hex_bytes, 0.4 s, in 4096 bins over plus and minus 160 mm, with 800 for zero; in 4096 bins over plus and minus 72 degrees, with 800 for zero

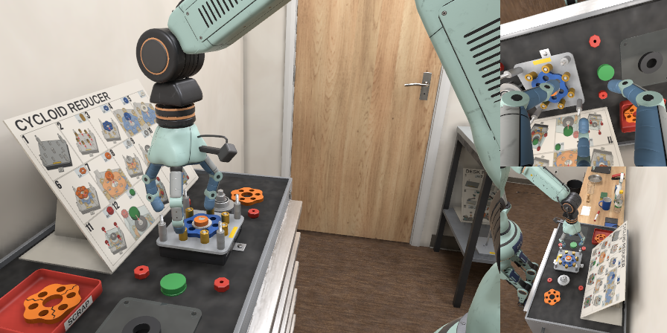R -114 306 569, 0 100 -1, -83 -1 -56, 82, tips 0 -49 147, 43 25 147, -42 24 147. Base. Camera 1380, 0 37 93, 100 0 0

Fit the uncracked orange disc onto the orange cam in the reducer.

6003EC7F37F97FE6FE6C4800800800800800800800800800800800800
